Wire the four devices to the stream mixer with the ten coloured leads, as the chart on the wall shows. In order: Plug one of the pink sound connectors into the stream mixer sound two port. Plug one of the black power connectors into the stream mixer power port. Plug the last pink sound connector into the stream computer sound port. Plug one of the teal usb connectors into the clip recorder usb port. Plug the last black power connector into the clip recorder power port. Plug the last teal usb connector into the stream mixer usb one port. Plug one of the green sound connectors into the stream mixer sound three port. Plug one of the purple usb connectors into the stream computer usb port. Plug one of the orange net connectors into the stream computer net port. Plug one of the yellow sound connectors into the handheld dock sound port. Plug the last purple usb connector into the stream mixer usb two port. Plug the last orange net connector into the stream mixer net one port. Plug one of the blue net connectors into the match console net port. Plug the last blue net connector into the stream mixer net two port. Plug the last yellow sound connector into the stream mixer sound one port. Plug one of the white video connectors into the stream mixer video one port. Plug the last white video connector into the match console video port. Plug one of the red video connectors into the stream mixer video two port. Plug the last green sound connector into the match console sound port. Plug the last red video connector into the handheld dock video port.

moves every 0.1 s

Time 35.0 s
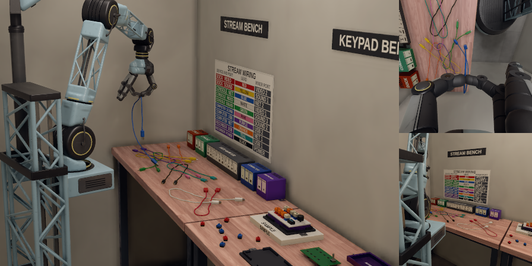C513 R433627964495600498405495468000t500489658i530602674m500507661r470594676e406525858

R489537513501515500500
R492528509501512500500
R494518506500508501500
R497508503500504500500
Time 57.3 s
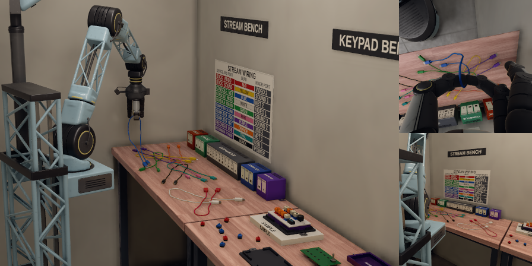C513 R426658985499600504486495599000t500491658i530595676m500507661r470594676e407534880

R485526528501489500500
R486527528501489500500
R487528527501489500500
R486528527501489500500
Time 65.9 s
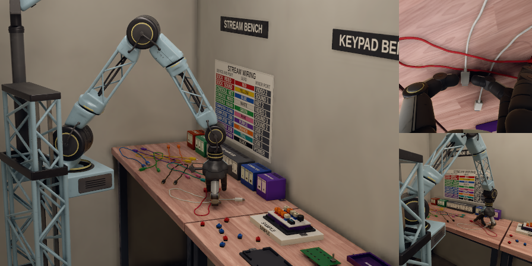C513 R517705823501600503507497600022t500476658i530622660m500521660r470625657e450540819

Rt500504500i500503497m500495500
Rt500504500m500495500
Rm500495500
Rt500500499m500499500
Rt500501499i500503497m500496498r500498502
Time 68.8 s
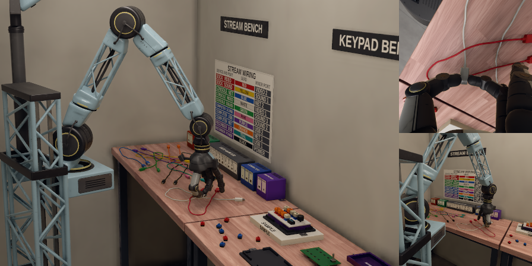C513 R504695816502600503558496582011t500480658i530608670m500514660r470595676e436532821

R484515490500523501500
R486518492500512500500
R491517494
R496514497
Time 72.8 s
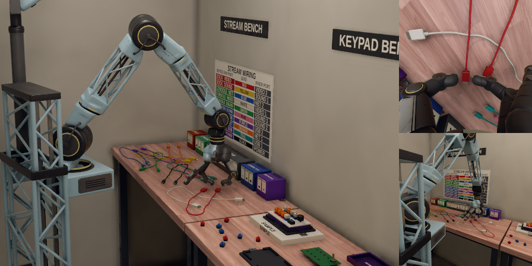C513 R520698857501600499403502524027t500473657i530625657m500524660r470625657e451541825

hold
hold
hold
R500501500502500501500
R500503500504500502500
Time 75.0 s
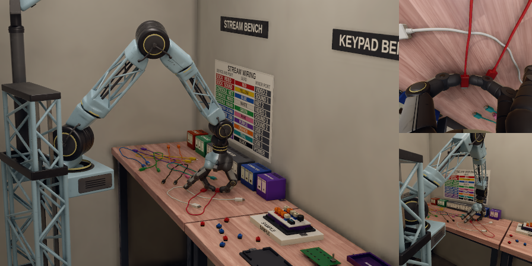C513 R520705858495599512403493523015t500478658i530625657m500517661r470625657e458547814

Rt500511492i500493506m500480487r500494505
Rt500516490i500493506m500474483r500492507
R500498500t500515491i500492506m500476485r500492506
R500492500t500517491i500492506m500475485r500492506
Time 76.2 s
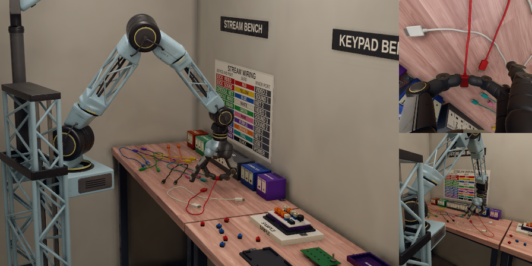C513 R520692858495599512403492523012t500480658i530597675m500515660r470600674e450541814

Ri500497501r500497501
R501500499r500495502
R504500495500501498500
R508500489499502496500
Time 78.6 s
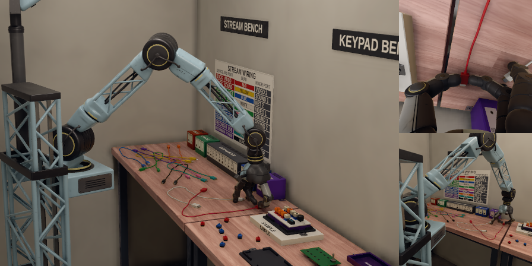C513 R556703810507599508444497583015t500479658i530600674m500517660r470595676e466556802

Rt500493500i500503498m500507500r500510495
Rt500495500i500516491m500507500r500517491
Ri500516491r500517490
Ri500516489r500516489
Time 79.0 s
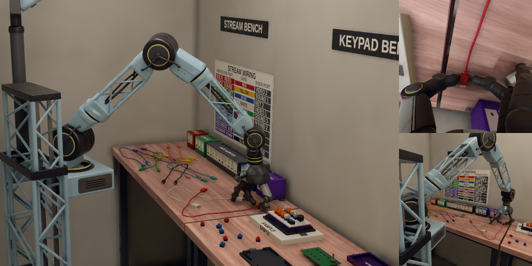C513 R556704810508599507444499583027t500473657i530614666m500523660r470612667e466556803

Ri500517486r500513490
Ri500510492r500510492
R500500500t500501500i500504496r500506495
hold
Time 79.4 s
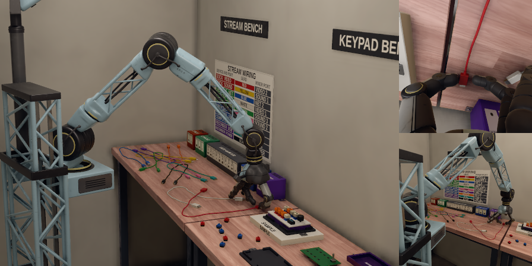C513 R556704810508599506444500583027t500473657i530624658m500524660r470623658e466555804

Ri500499500
Ri500505496r500501499
Ri500505496
hold
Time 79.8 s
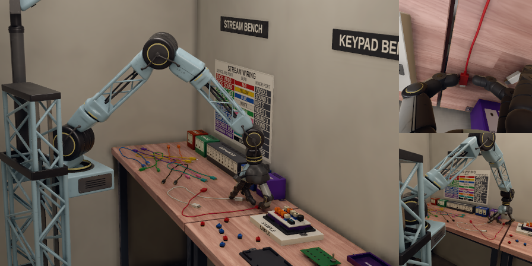C513 R556704810509599506444500583027t500474657i530624658m500524660r470624657e466555804

R500499500i500502498
R500492500
R499482501
R493472507498500503500
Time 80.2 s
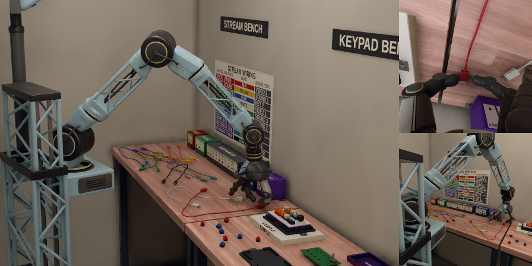C513 R556699810508599506444500583027t500474657i530625657m500524660r470625657e464554804

R485467515496499506500
R475472525495495506500
R466480532496491505500
R460490536497488503500
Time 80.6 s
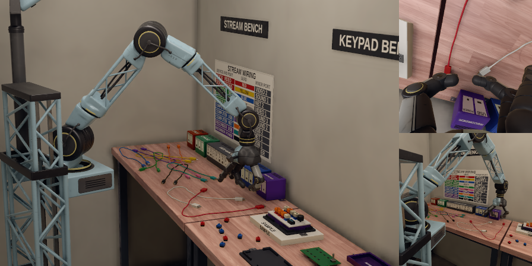C513 R545689821501600500438500578027t500474657i530625657m500524660r470625657e457546812

R459497538499486501500
R458500539500485501500
R458500537500486501500
R458500538500486501500
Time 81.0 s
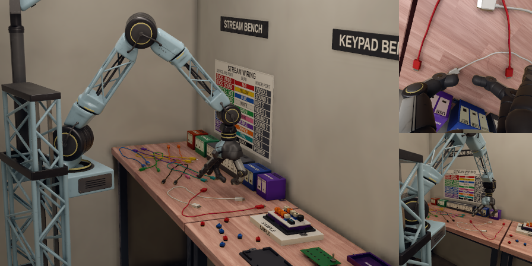C513 R528689836501600500423501564027t500474657i530625657m500524660r470625657e448539817

R458500538500486500500
R458503537500486501500
R460506536500488501500
R467513531501491501500
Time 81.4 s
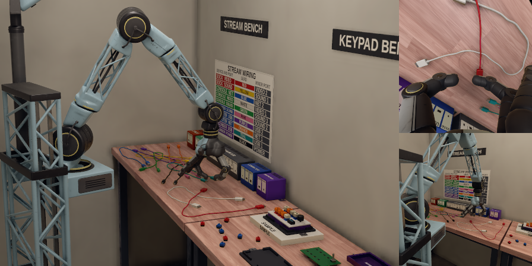C513 R511690852501600499412501548027t500474657i530625657m500524660r470625657e440534823

R474519524501494501500
R483520515
R490515509
R495508504
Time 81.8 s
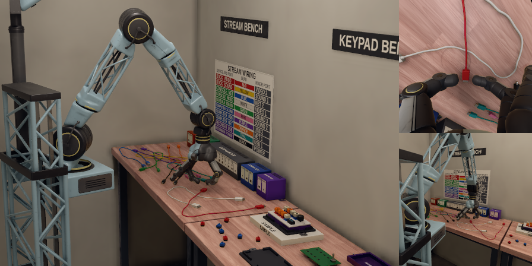C513 R505697858500600500411500545027t500474657i530625657m500524660r470625657e442535826

hold
hold
hold
hold
R500501500502500500500
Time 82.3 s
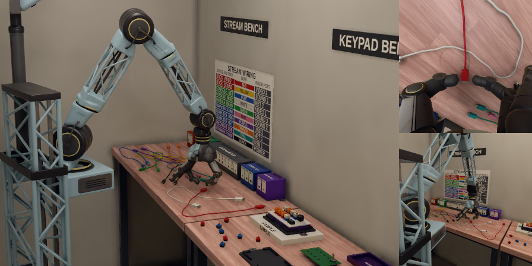C513 R505698858500600500411500545027t500474657i530625657m500524660r470625657e443535826

R500503500503500500500
R500506499505499501500
R501508499507499502500
R501509499507499502500e510507483
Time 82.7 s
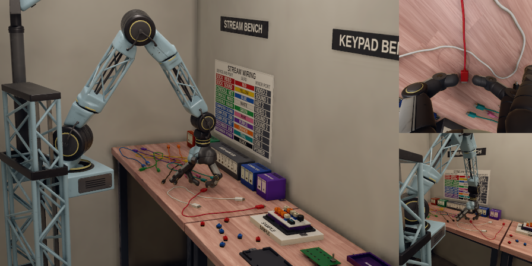C513 R505700858499600507410496544027t500474657i530625657m500524660r470625657e445537822

R501509499506499501500e509506486
R499509501504499500500
R499510499
R500507500
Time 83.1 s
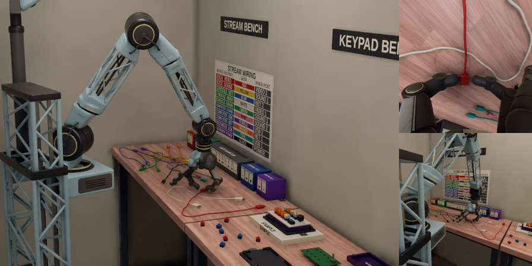C513 R505704858498599513410493543027t500474657i530625657m500524660r470625657e449539818

hold
R500500500
Rt500501501m500498500
Rt500505501m500495500
Rt500505500m500495500
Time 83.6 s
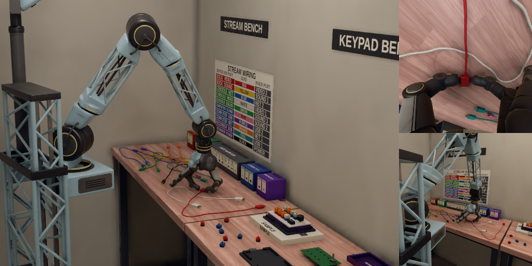C513 R505704858498599513410493543024t500475658i530625657m500522660r470625657e449540818

Rm500495500
Rt500504500m500495500
Rm500495500
Rt500499500m500499500
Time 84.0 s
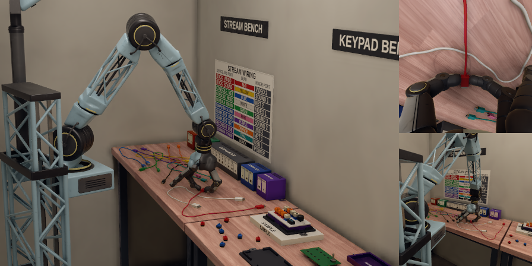C513 R505704858498599513410493543015t500479658i530625657m500517661r470625657e449540818

Rt500504496i500497503m500490494r500497503
Rt500511493i500493506m500481488r500493506
Rt500516490i500493506m500475483r500493506
R500499500t500515491i500492506m500477486r500492506
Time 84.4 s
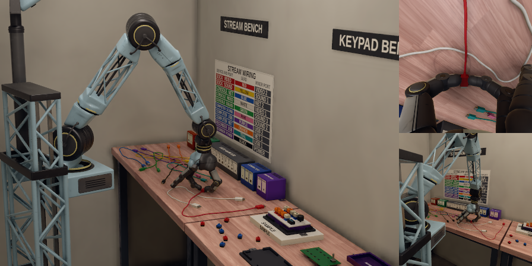C513 R505704858498599513410493543012t500480657i530619662m500515659r470619662e449540818

R500493500t500517491i500492506m500475485r500492506
R500485500t500517490i500492506r500492506
R500478500i500492505m500475484r500492505
R500475500i500492505r500492505
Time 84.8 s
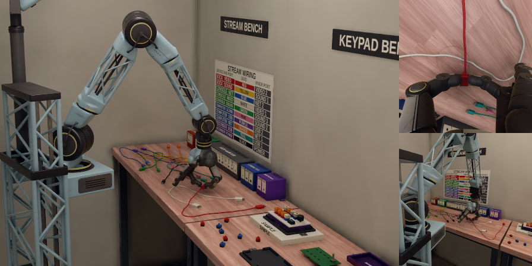C513 R505699858498599513410493543011t500480658i530610668m500515660r470610668e445537817

R500478500i500492505r500492505
R500483500i500492505r500492505
R500491500r500493504
hold
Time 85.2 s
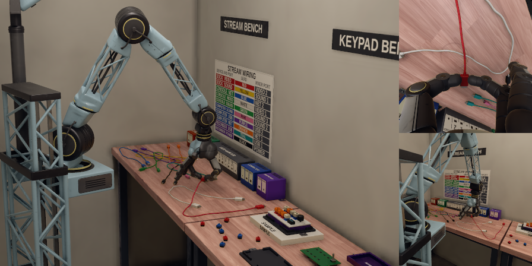C513 R505692858498599513410493543011t500480658i530601674m500515660r470601674e439534817

hold
hold
R504500495499500499500
R508500489498502497500r500498500
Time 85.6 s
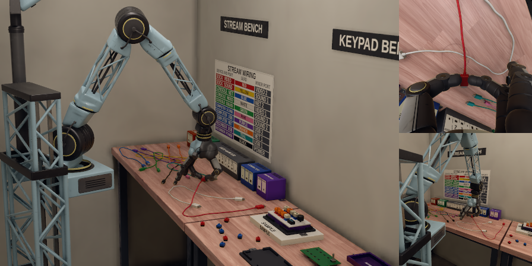C513 R506692857499599512410494543011t500480658i530600675m500515660r470599675e439534817

R516500479498506496500
R522500470498511496500r500498501
R529500462498516497500r500498501
R532501458499520499500
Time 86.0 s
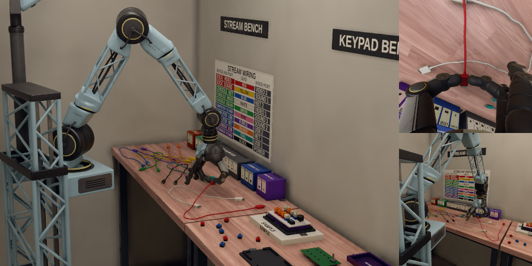C513 R515692844505599509419499558011t500480658i530600675m500515660r470596676e440534816

R534500457500522499500
R534501456500523499500
R533501457500523500500
R532504458499521500500
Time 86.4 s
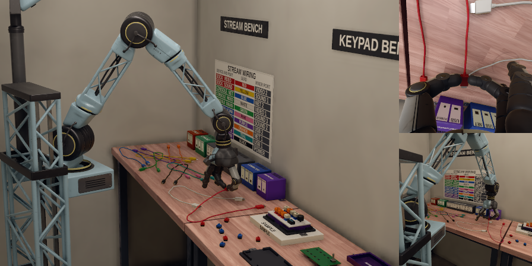C513 R527692828507599508439499579011t500480658i530600675m500515660r470595676e445538811

R529511462499516500500
R524518469499511499500
R516520479
R510518487
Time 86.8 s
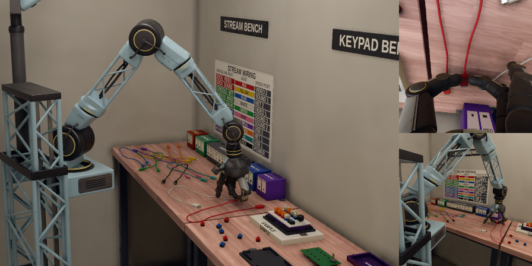C513 R538700814508600505453499589011t500480658i530600675m500515660r470595676e453544807

R504515495
R501512499t500513492m500480489
R500507500t500505498m500493497
Rt500499500m500499500
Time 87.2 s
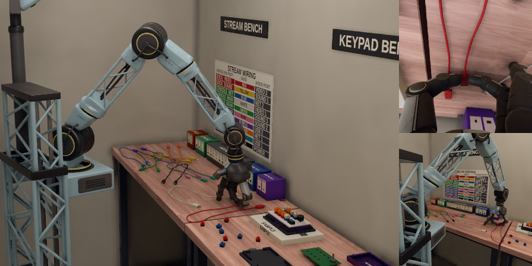C513 R539703813508599506453498588011t500480658i530602673m500515660r470595676e457547805

Rm500501500
Rt500498500
Rt500498500m500502500
Rt500496500m500504500
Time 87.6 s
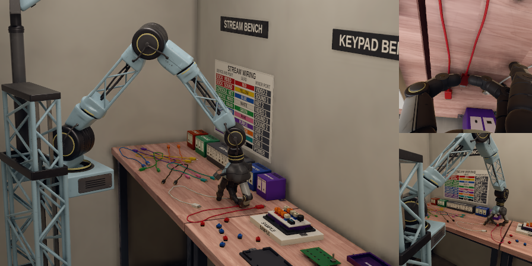C513 R539703813508599507453497588014t500478658i530602673m500516660r470595676e457547805

Rt500494500i500505497m500508500r500510495
Ri500511493r500519490
Rt500497500i500513491m500505500r500523486
Rt500499500i500518486
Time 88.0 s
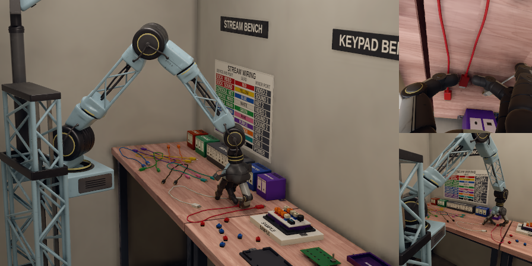C513 R539704813508599506453499588026t500473658i530614666m500523660r470616665e457547805

R499500501499500499500i500516486
Ri500510491r500505496
Ri500503498r500505496
Ri500499501r500505496
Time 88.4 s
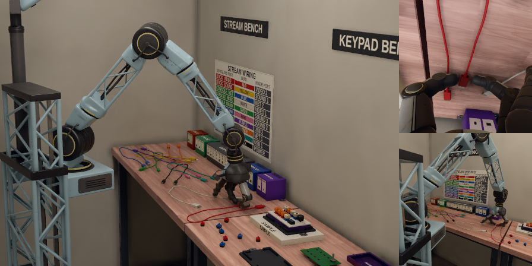C513 R539704813509599505453499588027t500473658i530626655m500524660r470620661e457547806

Rr500505495
hold
Rr500504496
Rr500503497
R500499500r500503497
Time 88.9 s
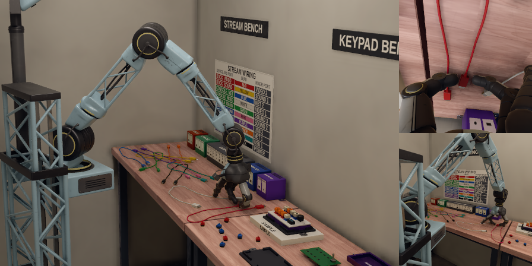C513 R539704813509599505453500588027t500473658i530624657m500524660r470620661e457547806

R500492500e496496505
R500483502r500503497
R499472508498501503500r500503497
R499467515496504507500r500503497
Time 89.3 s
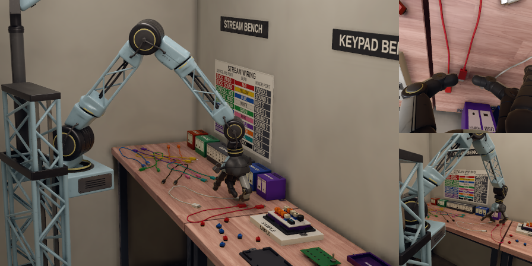C513 R538696815506600504454500589027t500473658i530624657m500524660r470618663e454544809

R499471522497517507500r500503497
R498481525498531506500r500504497
R497491525499541504500
R498500524500542502500
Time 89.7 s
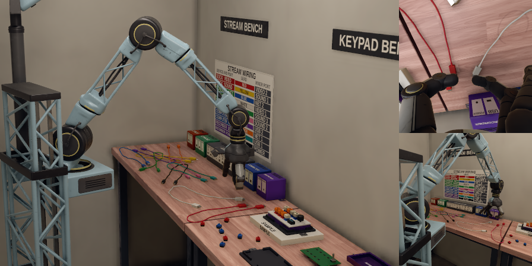C513 R538689825500600500498500600027t500473658i530624657m500524660r470619662e452541821

R498512522500533500500r500505496
R498522521500521500500r500505496
R498523517500510500500r500504496
R499517511
